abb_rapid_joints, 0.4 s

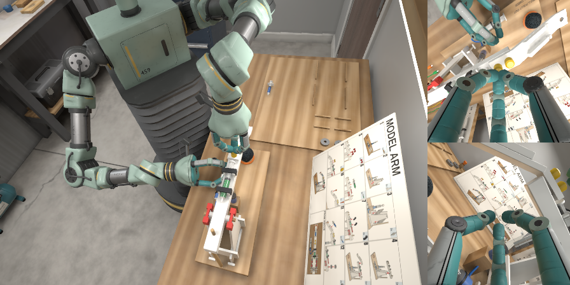R joints 35 34 -50 110 -117 14 -139, 548 4 143, 54 84 4, 74 -49 47, 12, tips 0 -14 147, 11 7 146, -12 7 147. L joints 116 6 -105 59 -99 113 148, 576 23 276, 1 0 -100, -69 72 -1, 0, tips 0 7 147, 6 -4 148, -7 -4 147. Torso joints 360. Base. Camera 896 -141 799, -56 20 -81, 50 85 -13
T_ROB_R: MoveAbsJ [35.0,34.1,-49.8,109.5,-116.9,14.4,-138.6], vmax, fine, tool0;
T_ROB_R: g_MoveTo 11.7;
T_ROB_R: Set_thumb [0.0,-14.0,146.7];
T_ROB_R: Set_index [11.5,7.1,146.2];
T_ROB_R: Set_middle [-12.1,7.1,146.7];
T_ROB_L: MoveAbsJ [115.8,5.6,-105.4,59.3,-99.2,112.8,147.9], vmax, fine, tool0;
T_ROB_L: g_MoveTo 0.0;
T_ROB_L: Set_thumb [0.0,6.8,147.3];
T_ROB_L: Set_index [6.3,-3.8,147.7];
T_ROB_L: Set_middle [-6.7,-4.1,147.2];
Set_torso [360.0];
Set_base [0.0,0.0,0.0];

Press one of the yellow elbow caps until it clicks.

T_ROB_R: MoveAbsJ [38.4,24.8,-51.4,100.8,-121.2,14.6,-140.2], vmax, fine, tool0;
T_ROB_R: Set_thumb [0.0,-13.7,146.8];
T_ROB_R: Set_index [11.7,7.3,146.4];
T_ROB_R: Set_middle [-11.9,7.5,146.2];
T_ROB_L: Set_thumb [0.0,1.4,144.8];
T_ROB_L: Set_index [-0.3,-0.4,144.1];
T_ROB_L: Set_middle [-1.1,-0.5,143.9];
Set_base [0.1,0.0,0.0];
